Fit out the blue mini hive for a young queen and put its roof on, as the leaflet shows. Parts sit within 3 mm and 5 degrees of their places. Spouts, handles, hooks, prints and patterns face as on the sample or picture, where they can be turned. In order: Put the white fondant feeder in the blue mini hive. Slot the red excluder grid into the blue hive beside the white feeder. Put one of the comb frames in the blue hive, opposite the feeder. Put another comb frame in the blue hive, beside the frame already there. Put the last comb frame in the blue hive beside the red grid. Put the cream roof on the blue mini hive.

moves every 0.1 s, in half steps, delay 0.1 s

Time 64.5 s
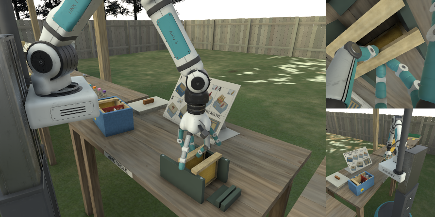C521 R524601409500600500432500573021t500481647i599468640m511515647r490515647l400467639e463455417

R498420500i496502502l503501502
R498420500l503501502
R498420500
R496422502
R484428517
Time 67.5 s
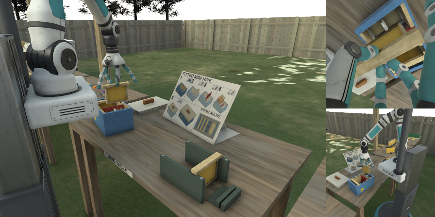C521 R434569516501600499446501584021t500481647i593470643m511515646r490515647l404469642e415439444

R437508579
R441512571
R457514552
R473512534
R487506515
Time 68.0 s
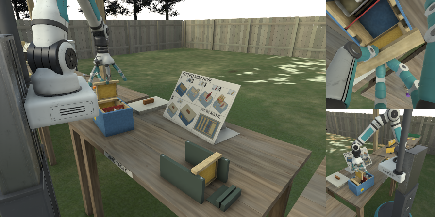C521 R419572535500600500447500585021t500481647i593470643m511515646r490515647l404469642e413443458

hold
hold
Rt500509496m501496499r500494498
hold
hold
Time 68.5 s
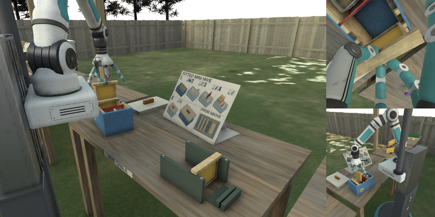C521 R418573536500600500447500585021t500481647i593470643m511515646r489515647l404469642e413444458

hold
R502498496
hold
hold
hold
R500504498498500498500
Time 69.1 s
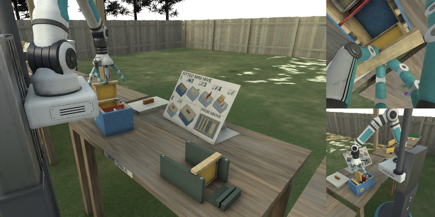C521 R419573536500600500447500585021t500481647i593470643m511515647r489515647l404469642e413444458

R500512498498500496500
R500518498
R500520496
R500520496
R500524498
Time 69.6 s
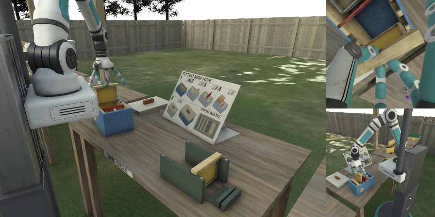C521 R419578536502600499447501585021t500481647i593470643m511515647r489515647l404469642e413445461

R500540498
R500556498
R500564498
R500562498
R498548496
